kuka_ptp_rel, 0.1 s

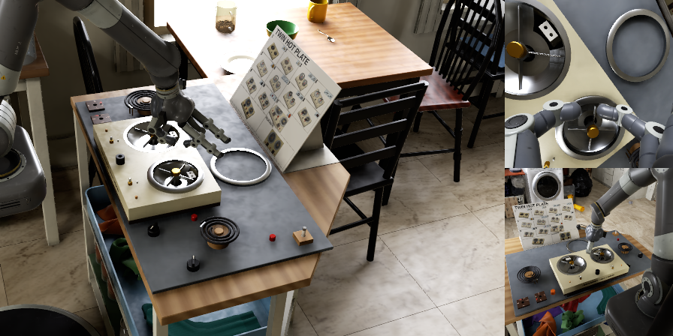R joints 16 14 18 124 -17 36 42, 540 8 985, 20 1 -98, 71 -69 14, 21, tips 0 -23 158, 30 125 157, 0 21 160, -30 124 157. Torso joints 764. Base. Camera -41 -1405 2050, 40 70 -59, 89 -45 8

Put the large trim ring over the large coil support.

PTP_REL {A1 -1.67, A2 3.73, A3 0.05, A4 -5.20, A5 -3.54, A6 3.93, A7 4.32}
